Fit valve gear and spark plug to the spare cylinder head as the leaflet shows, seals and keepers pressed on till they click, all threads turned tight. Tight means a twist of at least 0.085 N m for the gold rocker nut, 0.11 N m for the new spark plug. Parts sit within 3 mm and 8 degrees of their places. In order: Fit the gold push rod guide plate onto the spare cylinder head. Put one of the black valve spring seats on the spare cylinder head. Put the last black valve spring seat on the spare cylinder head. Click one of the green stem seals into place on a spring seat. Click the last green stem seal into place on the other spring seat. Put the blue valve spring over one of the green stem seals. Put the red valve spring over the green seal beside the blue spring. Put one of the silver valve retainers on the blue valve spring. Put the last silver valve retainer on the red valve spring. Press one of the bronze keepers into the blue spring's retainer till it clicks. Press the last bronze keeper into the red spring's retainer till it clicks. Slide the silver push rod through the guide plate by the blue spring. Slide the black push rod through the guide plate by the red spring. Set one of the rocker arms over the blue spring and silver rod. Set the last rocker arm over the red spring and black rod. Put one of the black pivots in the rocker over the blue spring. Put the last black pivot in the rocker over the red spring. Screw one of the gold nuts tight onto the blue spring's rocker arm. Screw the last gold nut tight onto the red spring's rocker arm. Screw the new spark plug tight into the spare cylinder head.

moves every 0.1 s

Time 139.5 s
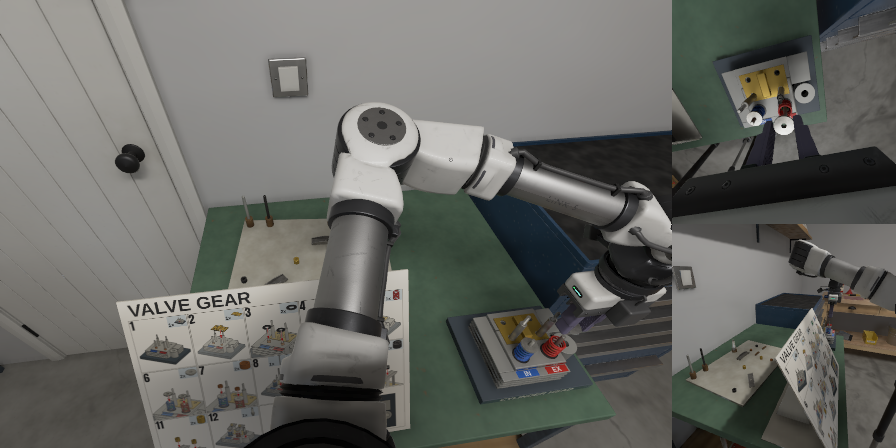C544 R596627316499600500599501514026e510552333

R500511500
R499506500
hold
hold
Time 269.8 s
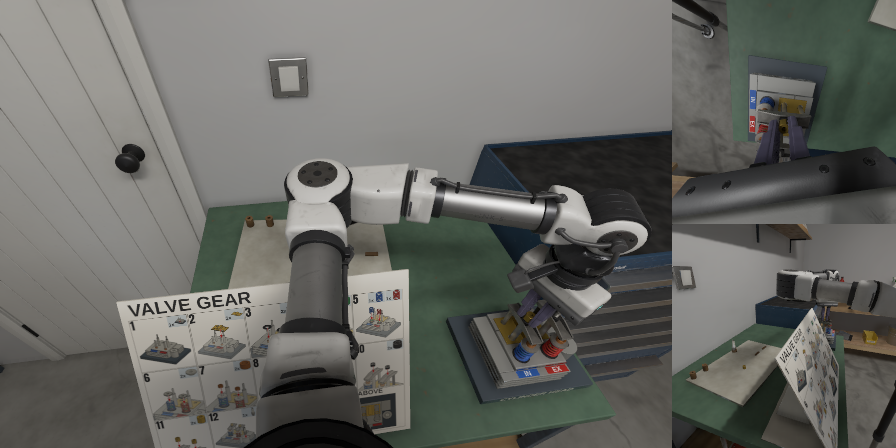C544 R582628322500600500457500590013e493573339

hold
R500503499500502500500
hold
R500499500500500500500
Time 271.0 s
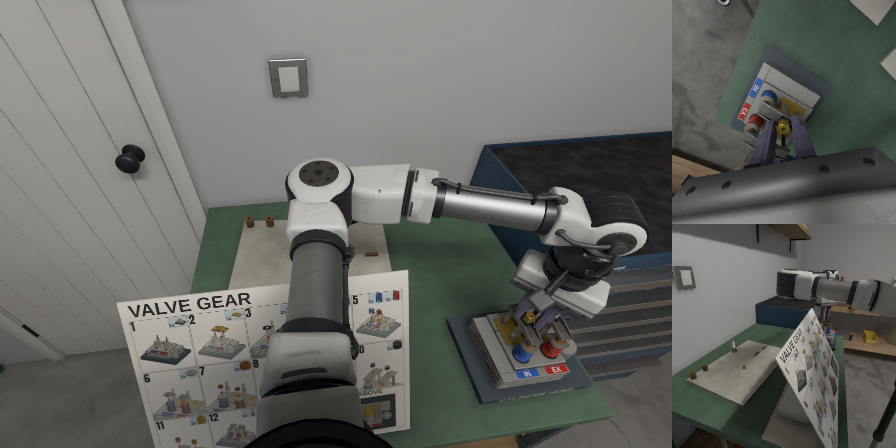C544 R582629322500600500416500554022e493573338

R500501500500445500500
R500500500500445500500e499495500
R500499500500445500500
R500500500500445500500e501493499
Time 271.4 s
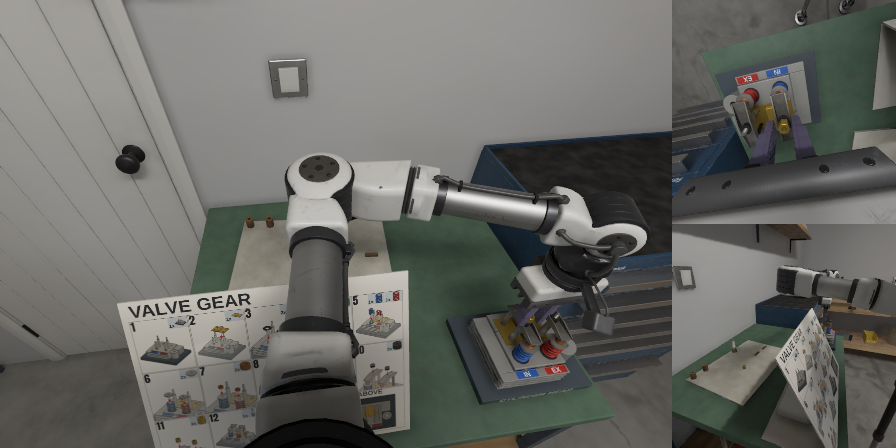C544 R582629322500600500403500475022e493571338

R500500500500445499500
R500499500500445499500e499493499
R500499500499445500500
R500500500499445500500e501492499
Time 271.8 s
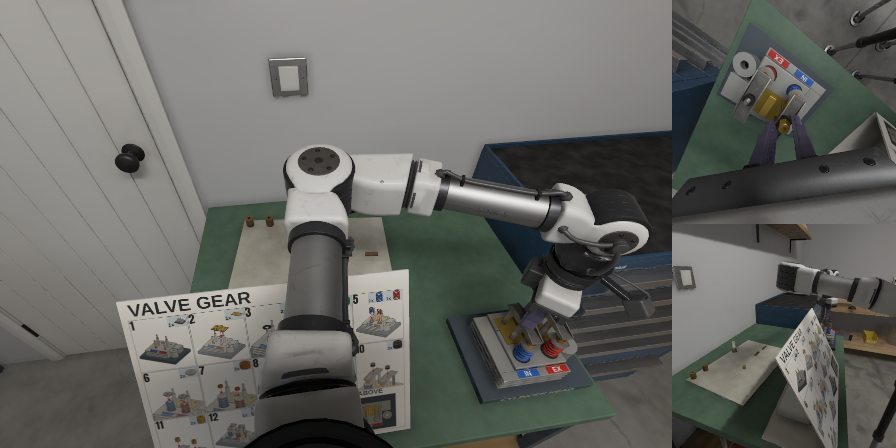C544 R582628322500600500452500412022e493567338

R500501500500445500500
R500500500500445500500e500492499
R500499500500445499500
R500499500500445500500e501490498
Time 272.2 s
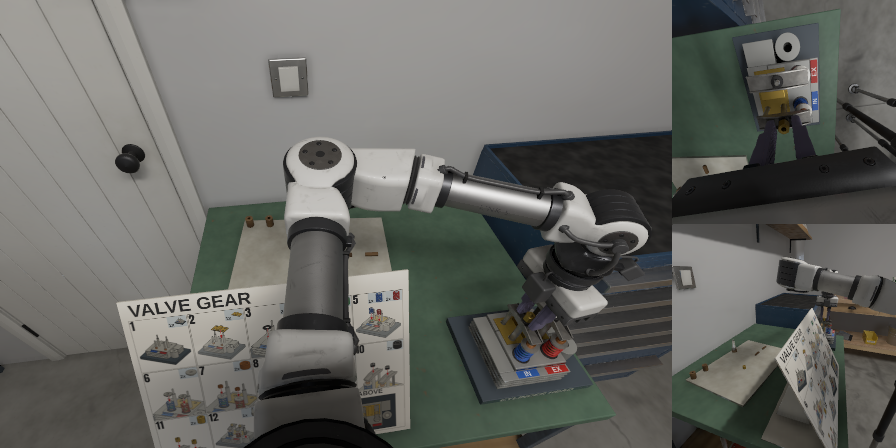C544 R582628322500600500532500405022e493564337

R500500500500445500500
R500500500500445500500e501490498
R500500500500445499500
R500499500500445499500e500491498
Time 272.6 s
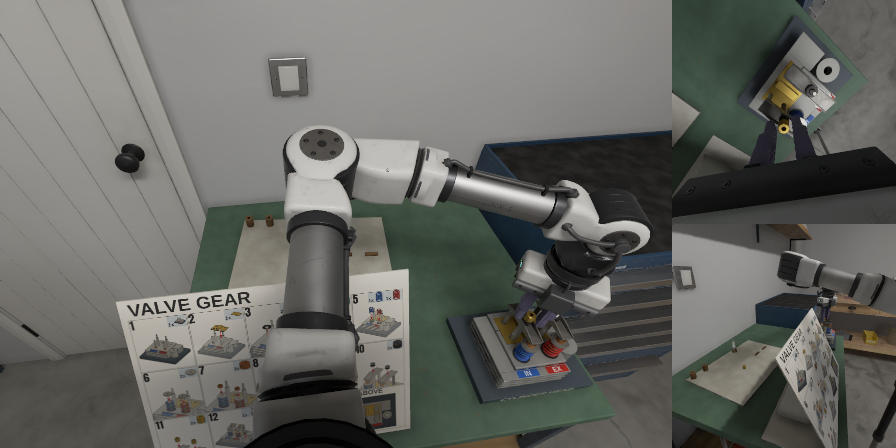C544 R582628322500600500591500460022e493560337

R500500500500445499500
R500500500500445500500e501489498
R500499500499445500500
R500499500499445499500e501486496
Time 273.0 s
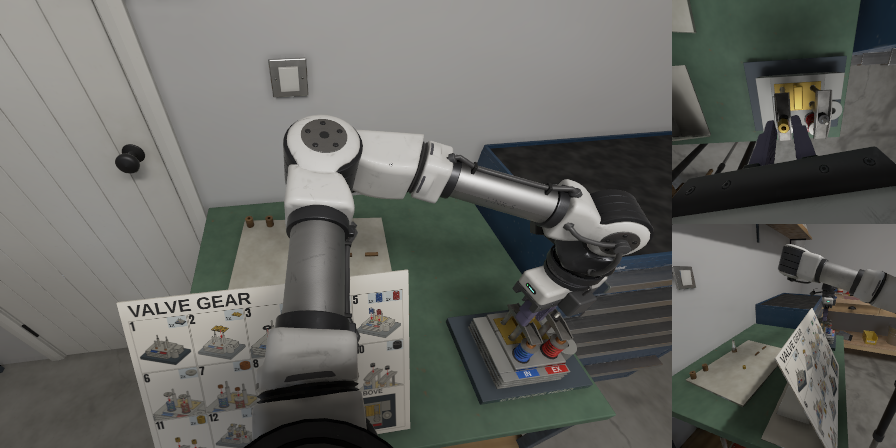C544 R582628322500600500592500540022e494556336

R500500500500449499500
R500500500500468500500
R500500500500488500500
hold
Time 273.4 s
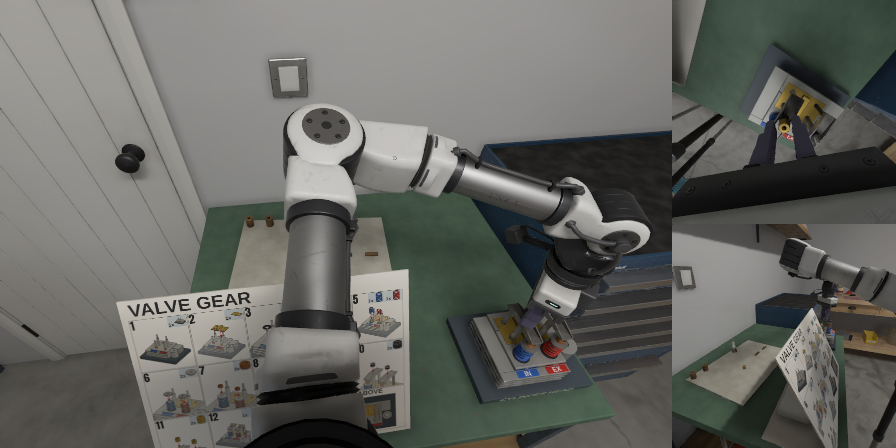C544 R582628322500600500562500579022e494552335

hold
R500500500500501500478
hold
hold
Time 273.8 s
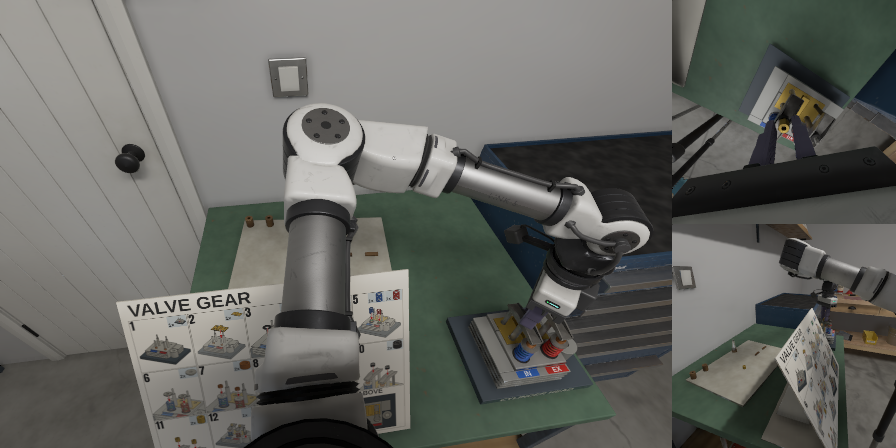C544 R582628322500600500562500578022e494552335

hold
hold
hold
R500500500500502500500
R500500500500515500500
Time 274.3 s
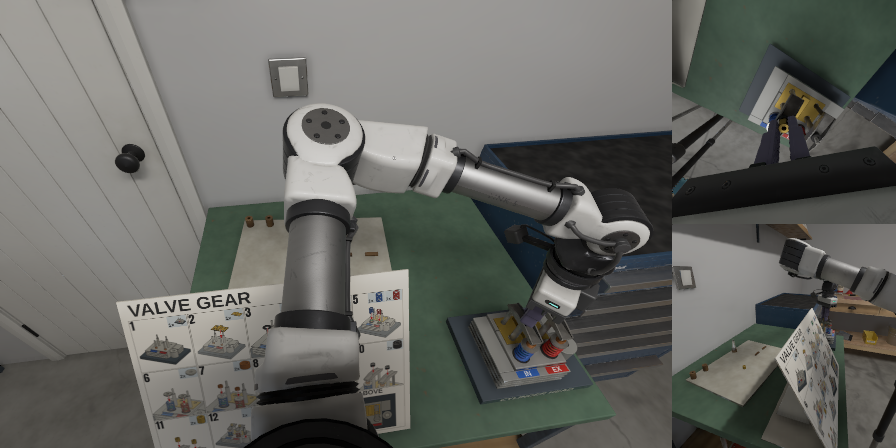C544 R582628322500600500563500578013e494552335

R500500500500530500500
R500500500500542500500e499508502
R500500500500549500500
R500500500500552501500e501508502
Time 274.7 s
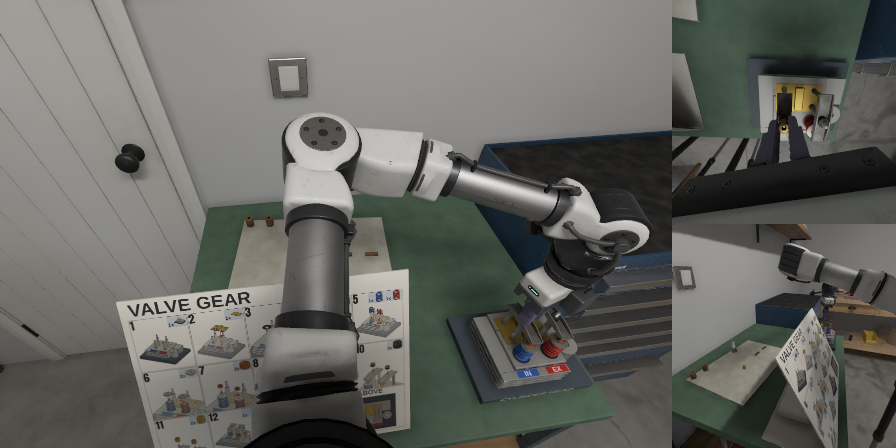C544 R582628322500600500595500531013e493556336

R500500500500552501500
R500500500500552500500
R500500500500553500500e500509502
R500500500500553500500
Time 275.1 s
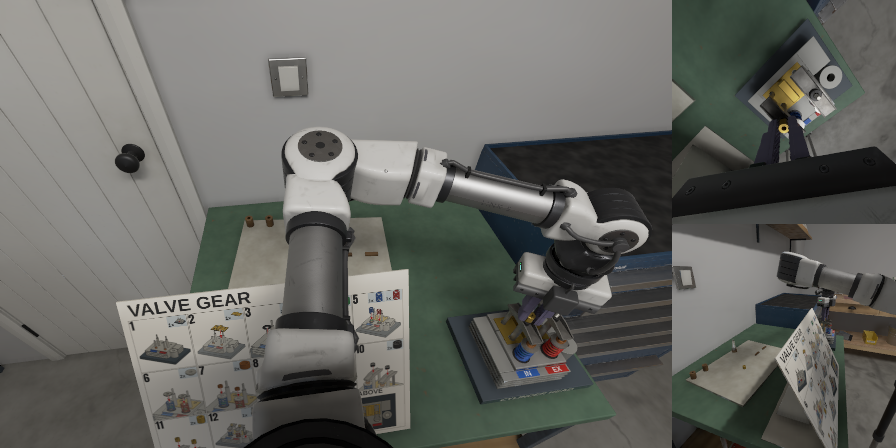C544 R582628322500600500589500454013e493561337

R500500500500552500500e500506501
R500500500500552501500
R500500500501553501500
R500500500501553500500e500507501
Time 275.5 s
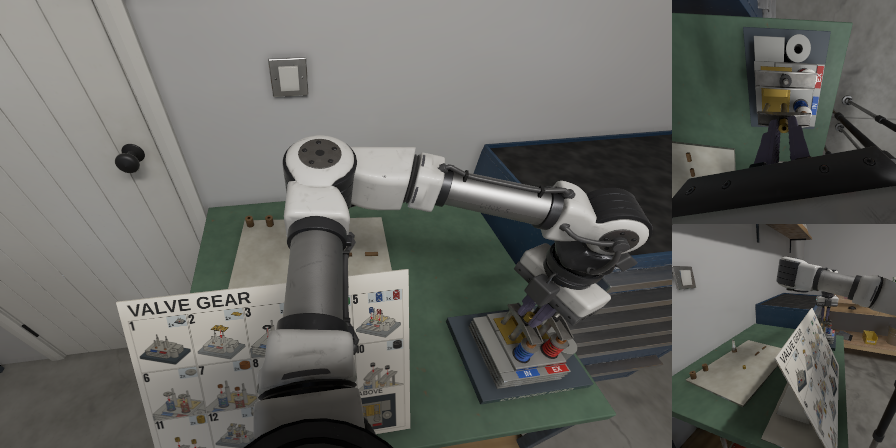C544 R582628322500600500530500405013e493564337

R500500500500552500500
R500500500500552500500e500506501
R500500500500553500500
R500500500500553500500e499506501
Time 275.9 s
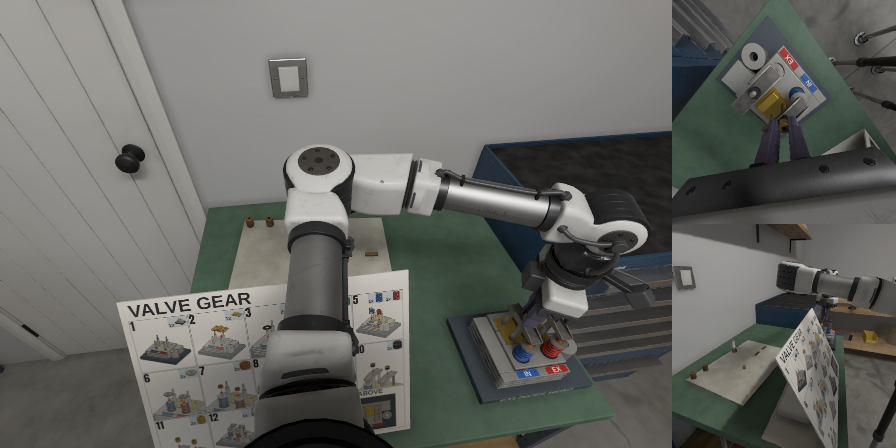C544 R582628322500600500454500411013e493568338

R500500500500552500500
R500500500501552500500e502504500
R500500500501553500500
R500500500500553500500e502504500
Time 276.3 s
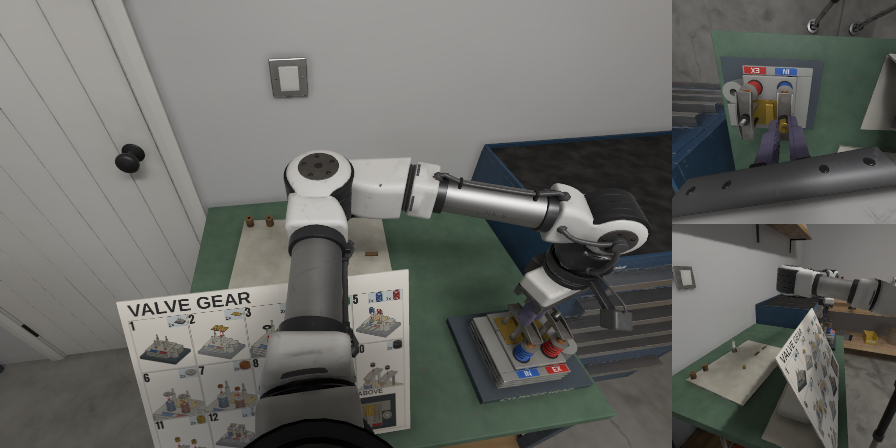C544 R582628322500600500405500470013e493570338

R500500500500552500500
R500500500501552500500e502503500
R500500500501553500500
R500500500500553500500e502503500
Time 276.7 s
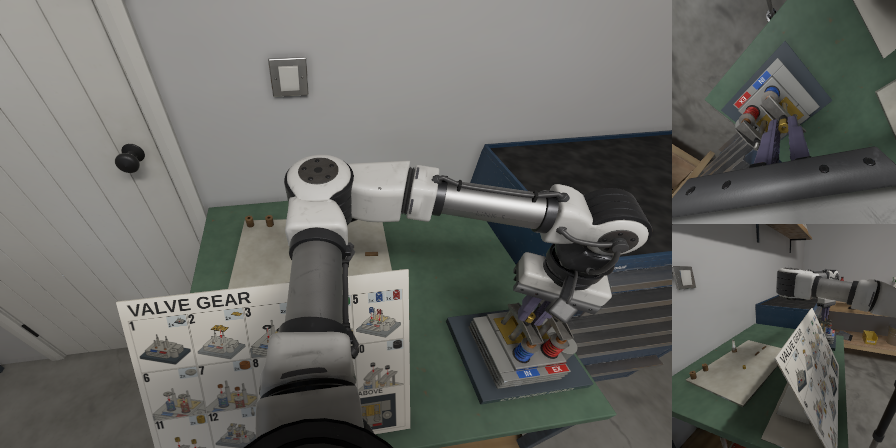C544 R582628322500600500411500547013e493572338

R500500500500551501500
R500500500500544500500
R500501500500534500510e500501500
R500500500500519500509
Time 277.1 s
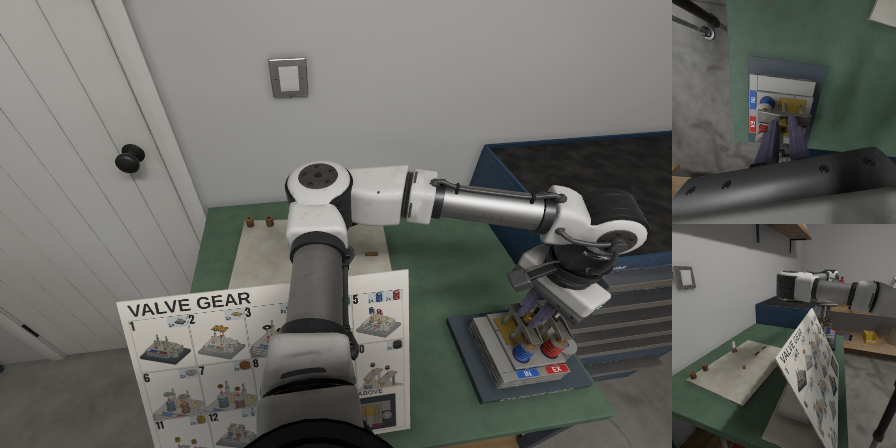C544 R582628322500600500458500591013e493573338

hold
hold
hold
hold
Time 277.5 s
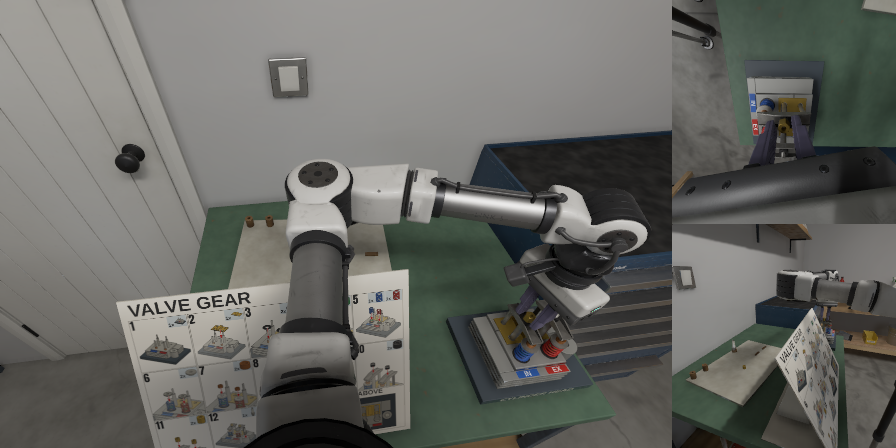C544 R582628322500600500463500593022e493573338

R500500500500497500500
R500501500500484500500
R500500500500469500500
R500500500500456500500e499497500
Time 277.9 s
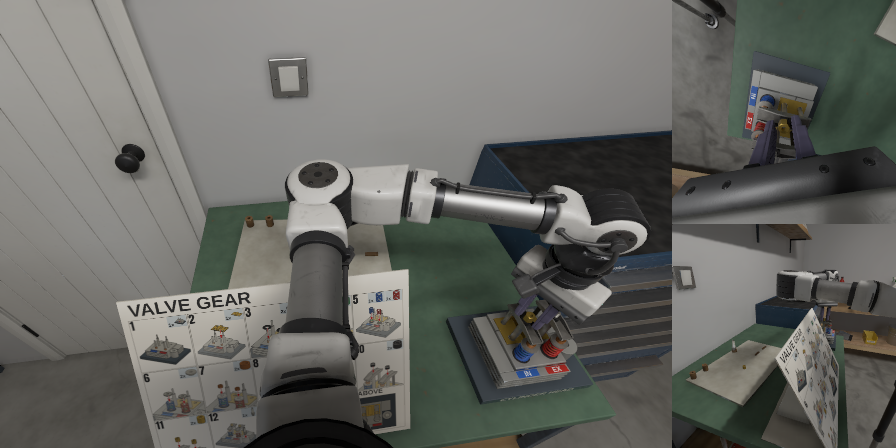C544 R582628322500600500435500576022e493573338

R500500500500449500500
R500500500500446500500e499495500
R500500500500445500500
R500500500500445500500e501492499
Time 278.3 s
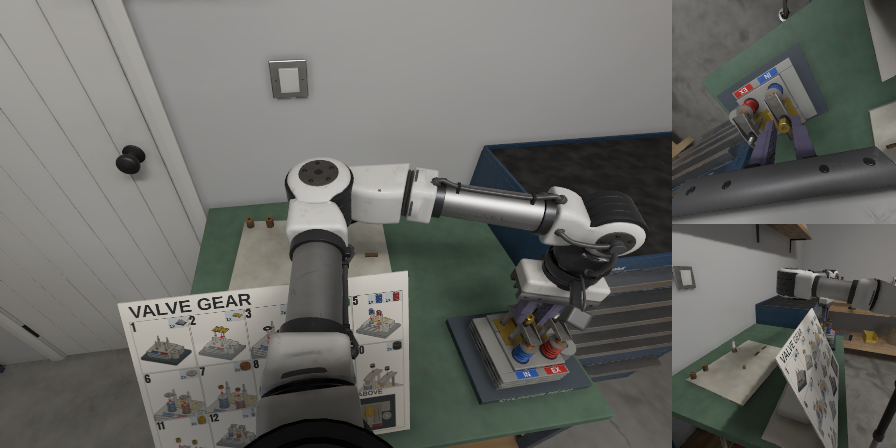C544 R582629322500600500400500506022e493572338

R500501499500445500500
R500499500500445500500e501492499
R500499500500445500500
R500500500500445500500e501493499
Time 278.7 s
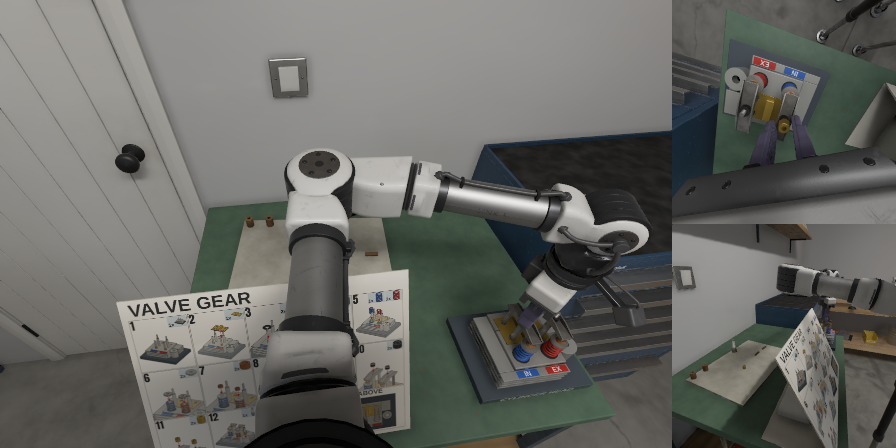C544 R582628322500600500428500431022e493569338

R500500500500445499500
R500500500500445499500e499493499
R500500500500445500500
R500500500500445500500e501493499
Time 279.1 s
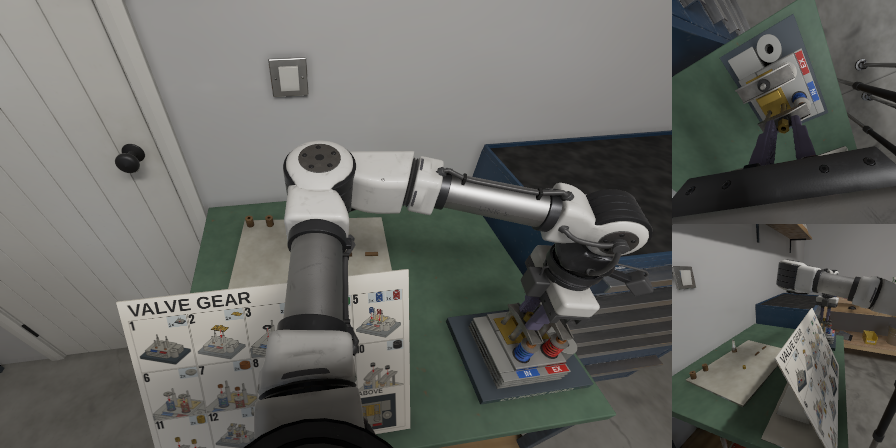C544 R582628322500600500502500400022e493566338

R500500500500445500500
R500500500500445500500e500491499
R500500500500445499500
R500500500500445499500e500490498
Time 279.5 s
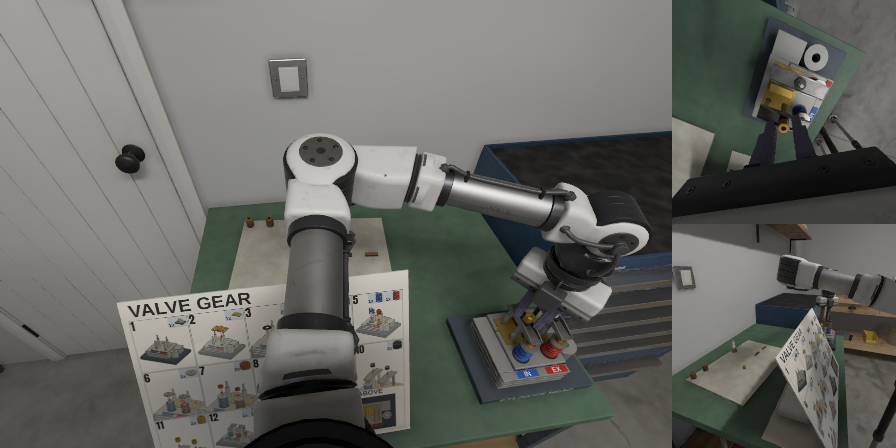C544 R582628322500600501575500434022e493563337

R500500500499445499500
R500499500499445500500e501490498
R500500500500445500500
R500500500500445500500e502488497
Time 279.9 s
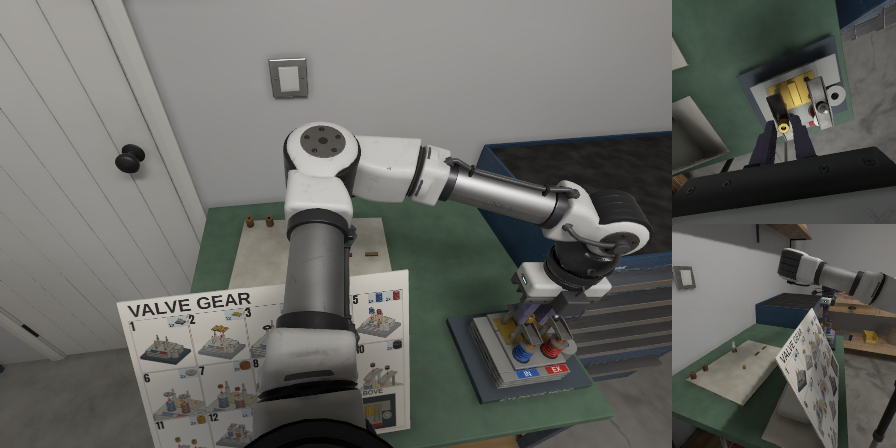C544 R582628322500600500600500510022e494559336

R500500500500445499500
R500499500500445499500e500489497
R500500500500449500500
R500500500500468500500
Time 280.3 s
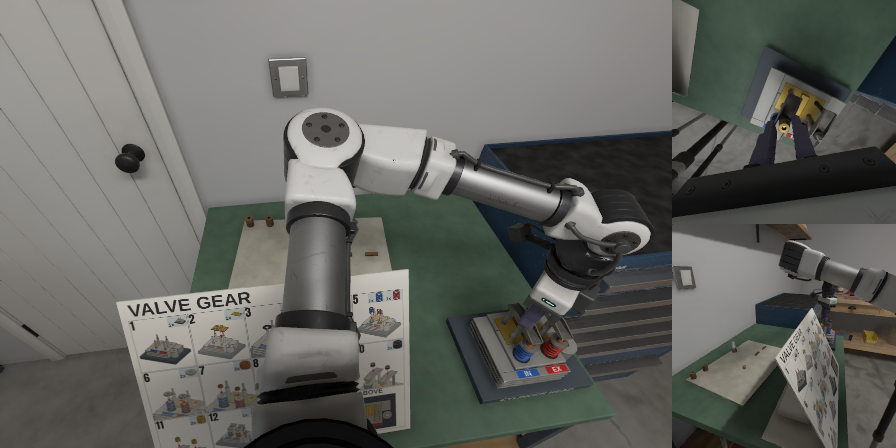C544 R582628322500600500565500576022e494554335

R500500500500488500500
hold
hold
R500500500500501499478
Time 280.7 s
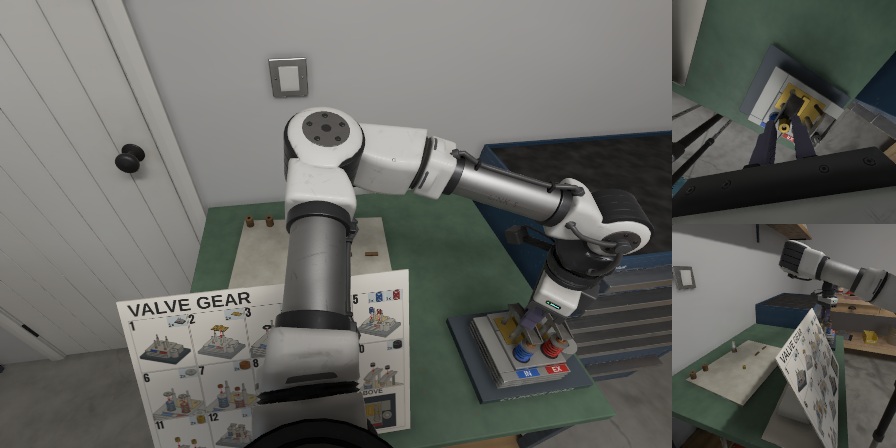C544 R582628322500600500562500579022e494553335

hold
R500500500500500500500
hold
R500500500500502500500
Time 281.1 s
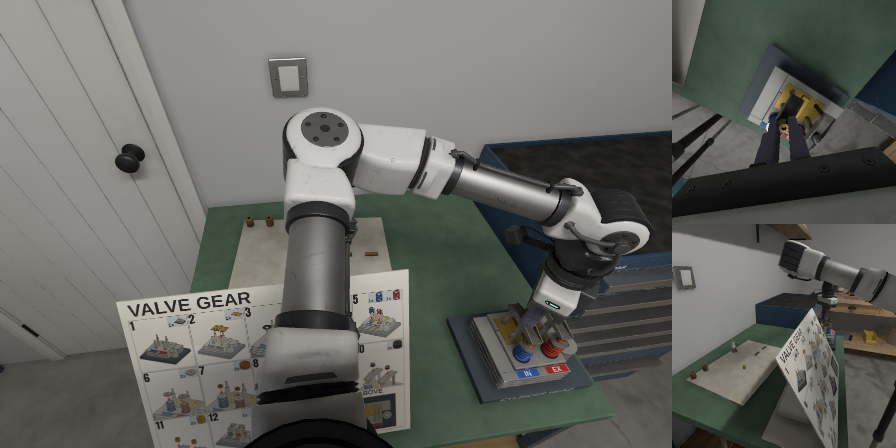C544 R582628322500600500562500578013e494554335

R500500500500515500500e500500500
R500500500500531500500
R500500500500542501500
R500500500500549501500e500511503
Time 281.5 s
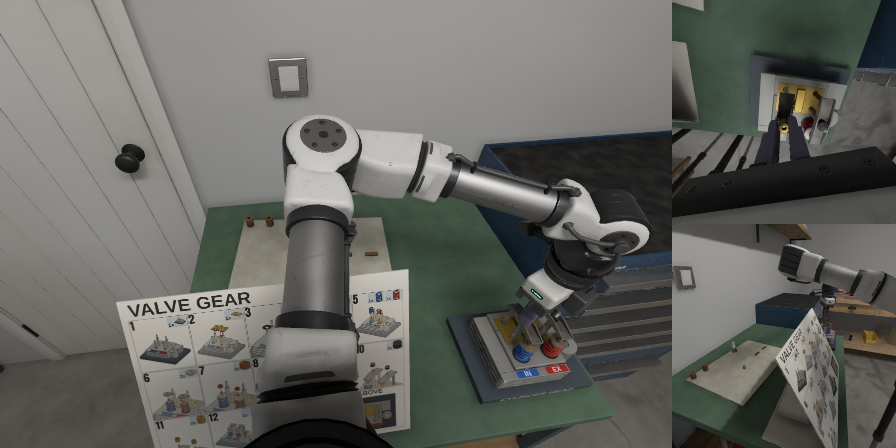C544 R582628322500600500592500540013e494556336

R500500500500552500500e499508502
R500500500500552500500
R500500500500552500500e499510502
R500500500500553501500
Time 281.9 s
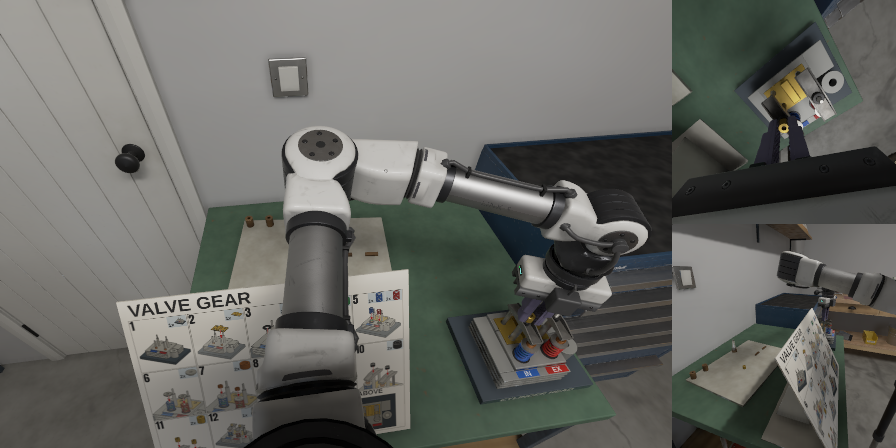C544 R582628322500600500593500463013e493560337

R500500500500553501500e500509502
R500500500500552500500e500506501
R500500500500552500500
R500500500500553500500e501507501
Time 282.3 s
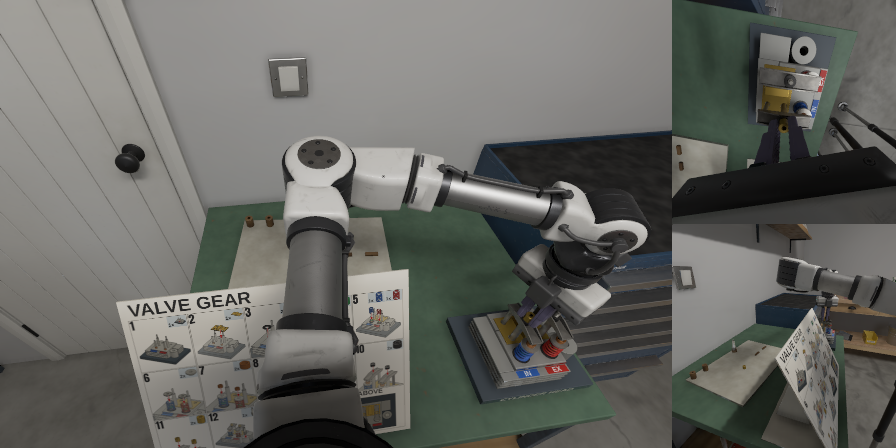C544 R582628322500600500549500413013e493564337

R500500500501553500500
R500500500501552500500
R500500500501552501500e501506501
R500500500501553501500
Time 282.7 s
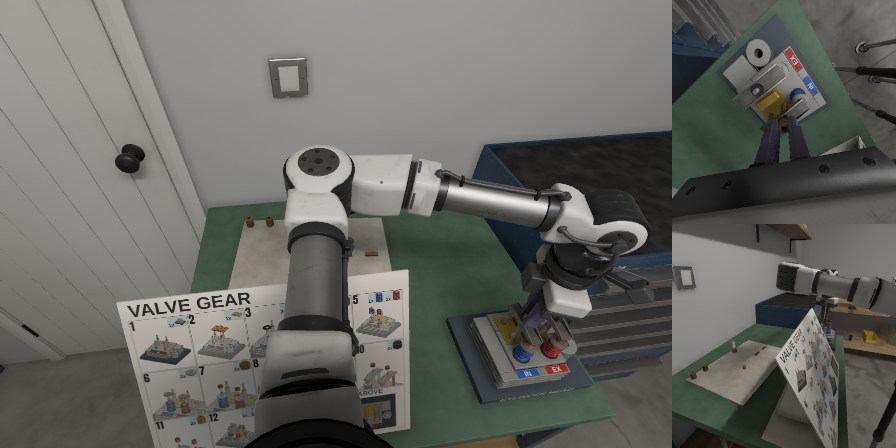C544 R582628322500600500463500407013e493567338

R500500500500553500500e502503500
R500500500500552500500
R500501500500552500500
R500501500500553500500e502505500
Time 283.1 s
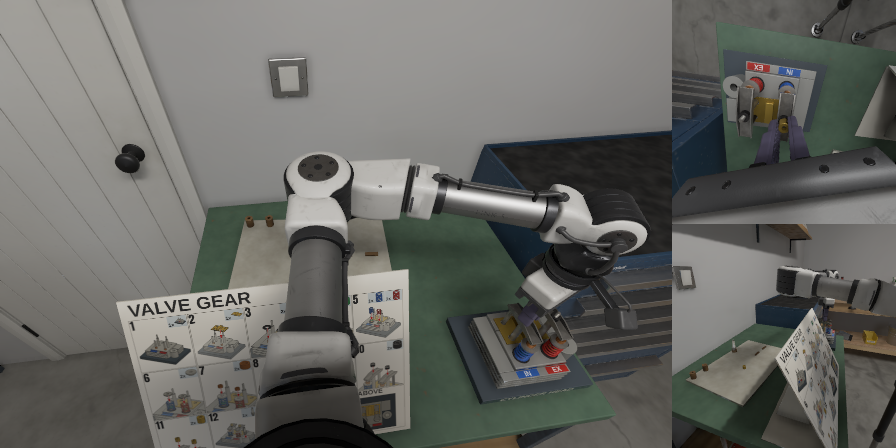C544 R582628322500600500408500461013e493570338

R500501500500553500500
R500501500501552501500e500504501
R500501500501552501500
R500501500500553500500e501503500
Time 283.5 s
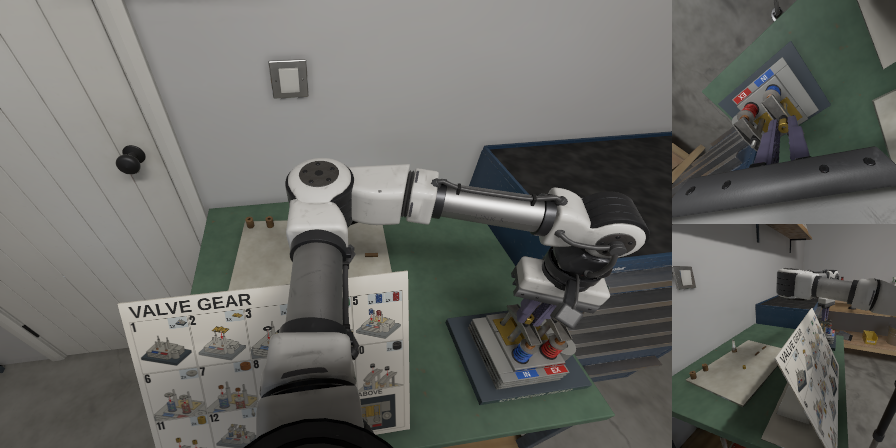C544 R582629322500600500407500537013e493573339

R500501500500553500500
R500501500500551500500
R500501500500544501500e501501500
R500501500500534501510
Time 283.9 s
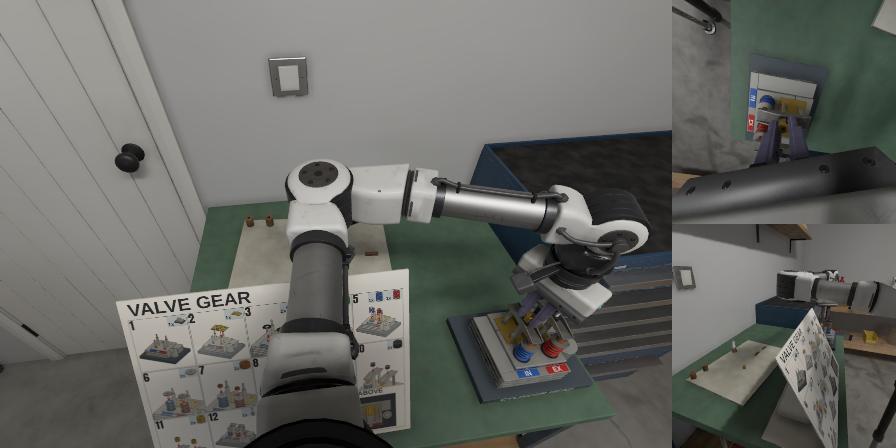C544 R582628322500600500453500588013e493573339

R500501500500519500509
hold
hold
hold
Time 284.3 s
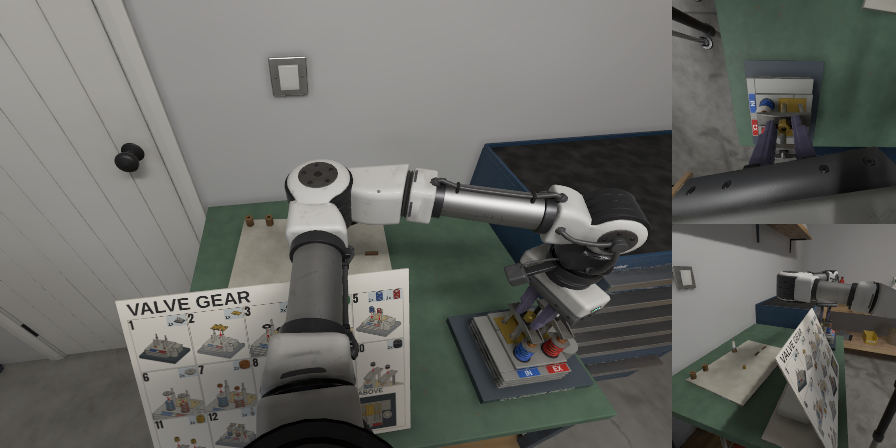C544 R582628322500600500463500593022e493573338

hold
R500499500500497500500
R500499500500484500500
R500500500500469500500
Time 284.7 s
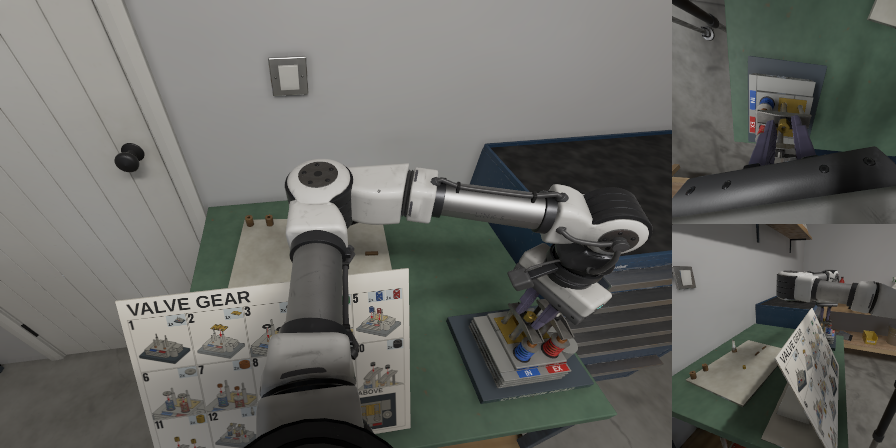C544 R582628322500600500448500585022e493573338

R500500500500456500500e499495500
R500500500500449500500
R500500500500446500500e499495500
R500501499500445500500e499495500
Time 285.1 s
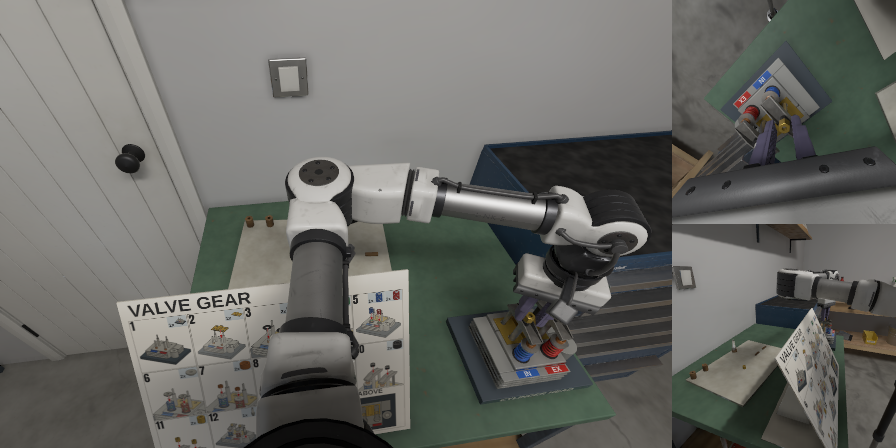C544 R582629322500600500403500526022e493572338

R500500500500445500500
R500500500500445500500e500493499
R500500500500445499500
R500499500500445499500e500493499
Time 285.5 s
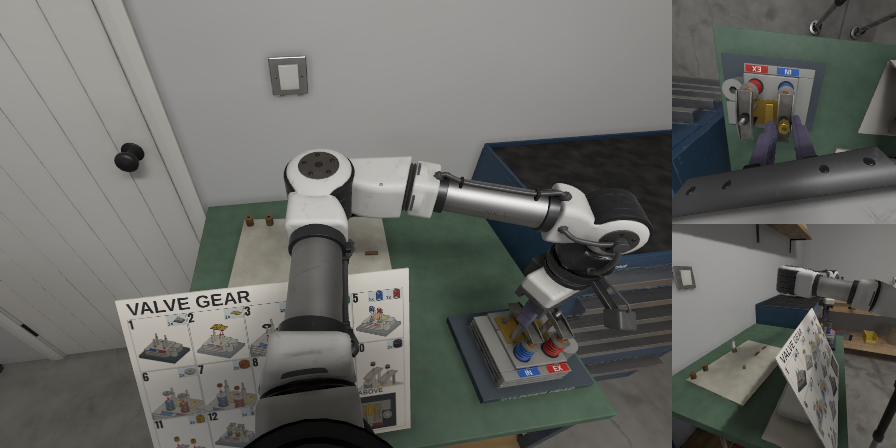C544 R582628322500600500415500447022e493569338

R500499500500445500500
R500500500500445500500e502492499
R500501500500445500500
R500500500500445499500e500493499
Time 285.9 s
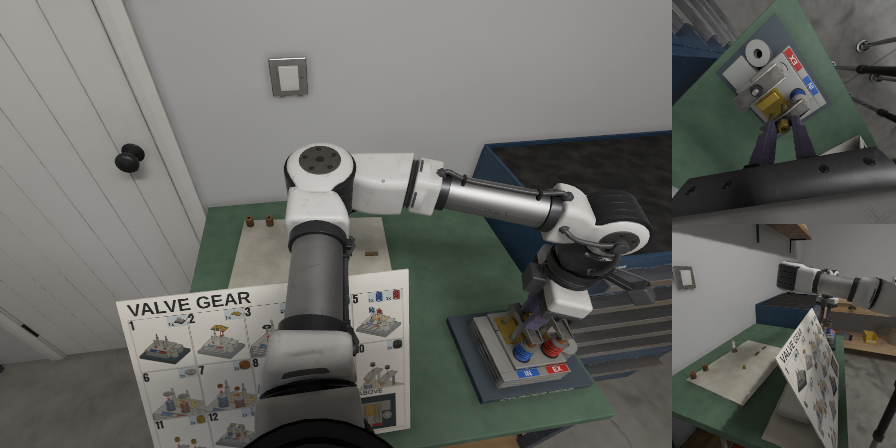C544 R582628322500600500482500402022e493567338

R500500500500445499500
R500500500499445500500e500493499
R500500500499445500500
R500500500500445500500e499492499
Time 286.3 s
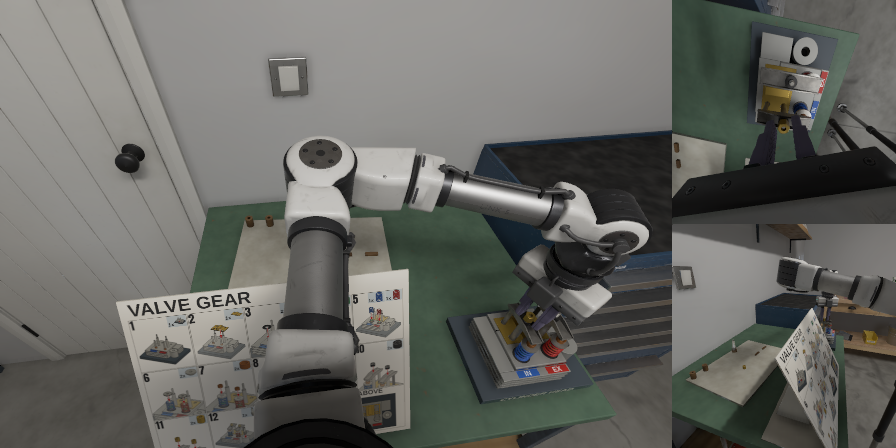C544 R582628322500600500560500420022e493564337

R500500500500445500500
R500500500500445499500e500490498
R500500500500445499500
R499499500500445500500e500489498
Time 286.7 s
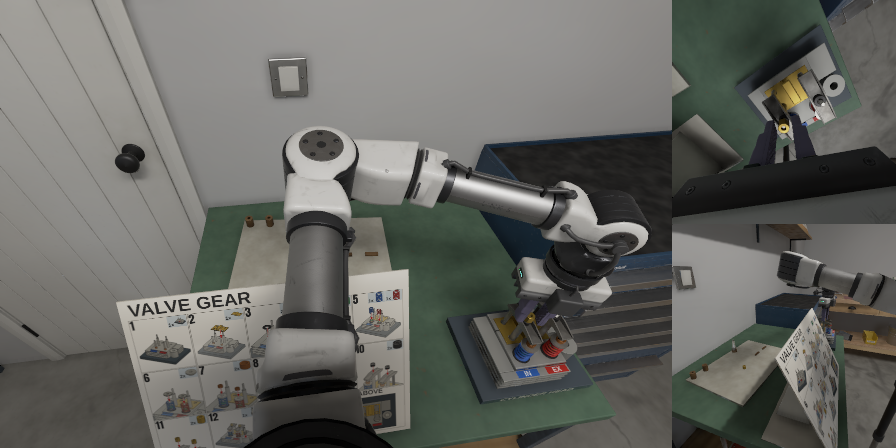C544 R582628322500600500599500489022e493560337

R500500500500445500500
R500500500500445499500e501489497
R500500500500445499500
R500500500500449500500e501489497
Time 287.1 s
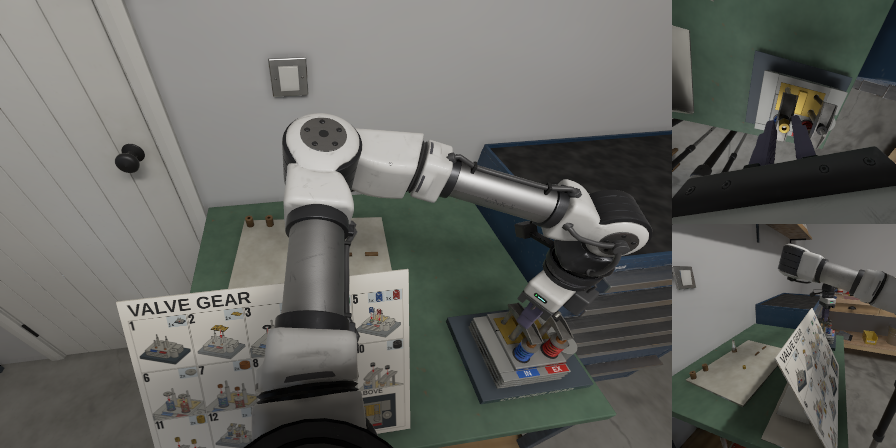C544 R582628322500600500576500565022e494556336

R500500500499468500500
R501499500500488499500
hold
R500500500
R500500500500501500478
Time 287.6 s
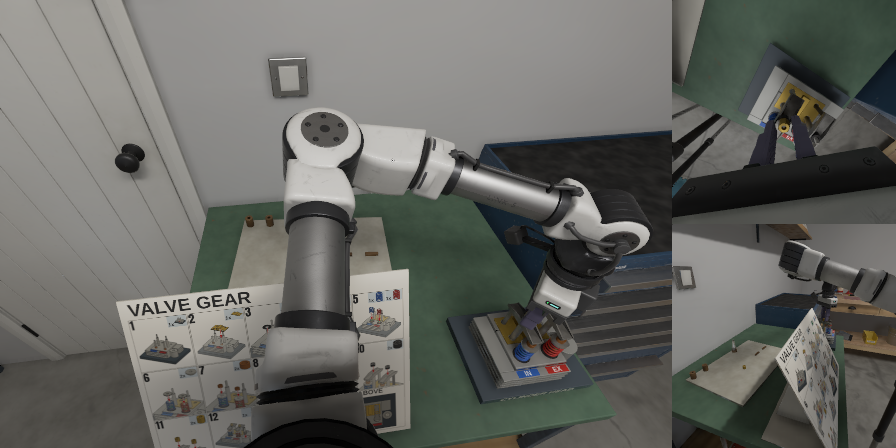C544 R582628322500600500562499579022e494554335

hold
hold
hold
hold
